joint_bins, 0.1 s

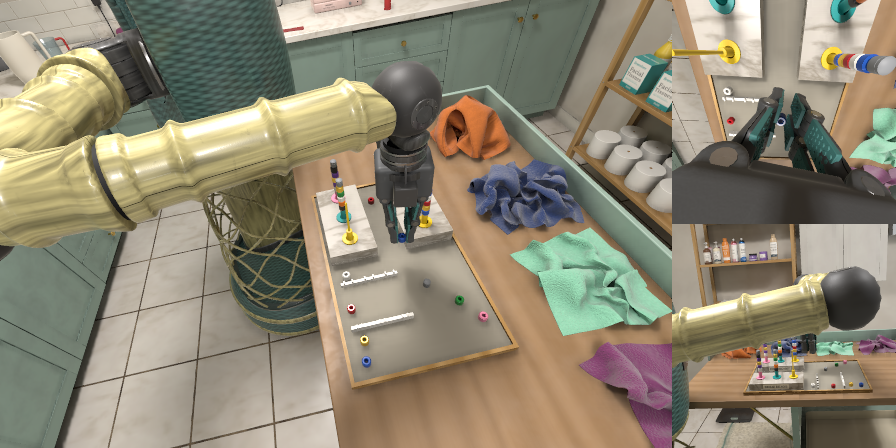R joints 100 15 86 106 98 86 -62, 619 156 938, 2 1 -100, 47 88 2, 13. Torso joints 563. Camera 932 -66 1383, -63 21 -75, 43 90 -11

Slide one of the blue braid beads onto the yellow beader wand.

130 133 132 138 131 132 129 0 128
